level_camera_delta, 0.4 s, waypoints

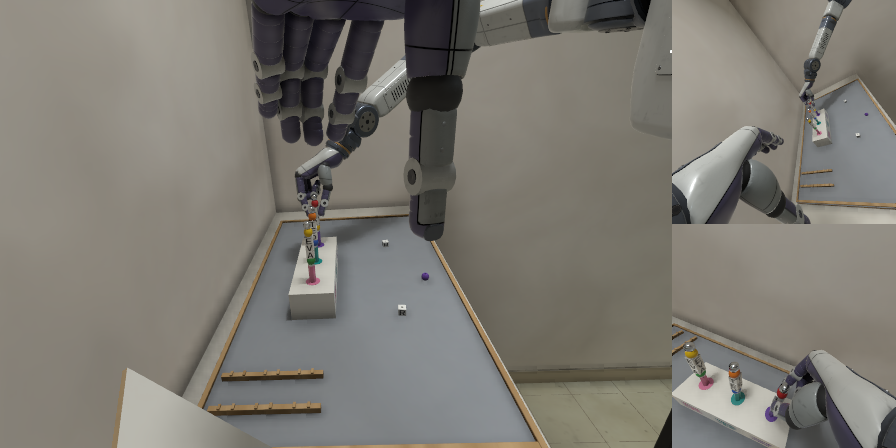R -64 256 688, -1 93 -37, -100 0 2, 3, tips 16 33 125, 16 58 126, 6 44 68, -10 41 61, -21 40 55. L 16 45 198, -11 97 23, 39 26 -88, 96, tips 15 12 123, 21 -106 124, 4 -106 125, -13 -107 122, -28 -104 102. Base. Camera 408, -3 39 92, 100 7 0

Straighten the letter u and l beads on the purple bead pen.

R500500500500498500502t500498500i500502500m500500500r500500500l500500500 L500500500 B500500500
